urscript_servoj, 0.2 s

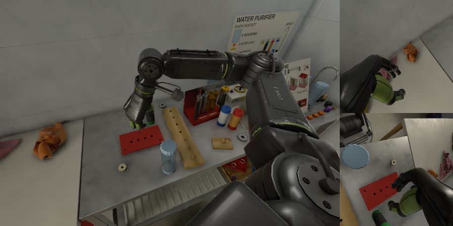R joints 97 54 -89 113 95 -76 -49, 443 -204 1014, 34 -35 -87, -16 89 -42, 30, tips 15 25 124, 23 70 125, 6 69 126, -10 40 66, -21 39 60. L joints 135 67 -102 119 94 -79 43, 422 256 1180, 1 0 -100, -99 17 -1, 35, tips 15 -22 124, 24 -72 126, 6 -72 125, -10 -40 66, -21 -39 60. Torso joints 427. Base. Head -37 43. Camera 89 -49 1401, 58 -43 -69, -60 -80 0
servoj([1.6868, 0.9506, -1.5521, 1.9786, 1.6608, -1.3310, -0.8613]) # right
rq_move(176) # right
set_thumb([0.015, 0.025, 0.124]) # right
set_index([0.023, 0.070, 0.125]) # right
set_middle([0.006, 0.069, 0.126]) # right
set_ring([-0.010, 0.040, 0.066]) # right
set_little([-0.021, 0.039, 0.060]) # right
servoj([2.3535, 1.1737, -1.7868, 2.0821, 1.6358, -1.3846, 0.7587]) # left
rq_move(161) # left
set_thumb([0.015, -0.022, 0.124]) # left
set_index([0.024, -0.072, 0.126]) # left
set_middle([0.006, -0.072, 0.125]) # left
set_ring([-0.010, -0.040, 0.066]) # left
set_little([-0.021, -0.039, 0.060]) # left
set_torso([0.427])
set_base([0.000, 0.000, 0.0000])
set_head([-0.6378, 0.7559])

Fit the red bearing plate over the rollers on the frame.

servoj([1.6491, 0.9128, -1.5668, 1.9598, 1.6452, -1.3438, -1.0056]) # right
set_thumb([0.015, 0.024, 0.124]) # right
set_index([0.024, 0.070, 0.125]) # right
set_middle([0.006, 0.070, 0.125]) # right
set_ring([-0.010, 0.040, 0.065]) # right
servoj([2.3527, 1.1736, -1.7872, 2.0826, 1.6351, -1.3836, 0.7590]) # left
set_thumb([0.015, -0.021, 0.124]) # left
set_ring([-0.010, -0.040, 0.065]) # left
set_torso([0.428])
set_base([0.000, 0.000, 0.0001])
set_head([-0.6349, 0.7561])
